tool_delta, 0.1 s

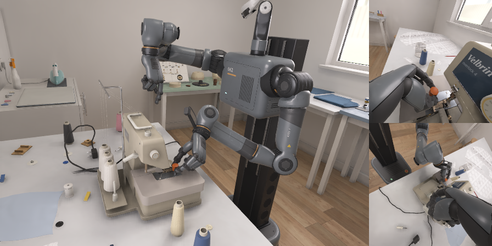R -132 244 908, -44 83 34, 54 55 -64, 0, tips 35 77 95, 30 110 121, 6 40 65, -13 38 60. L 4 447 687, -70 69 -20, -41 -15 90, 6, tips 18 -31 123, 25 -62 125, 6 -45 64, -14 -43 56. Base. Camera 1312, 2 38 92, 100 -6 0

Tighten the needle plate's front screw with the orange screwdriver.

R499500500t500500500i500500500m500500500r500500500 L498498502487497512494t502488497i499510497m500500500r500500500 B500500500
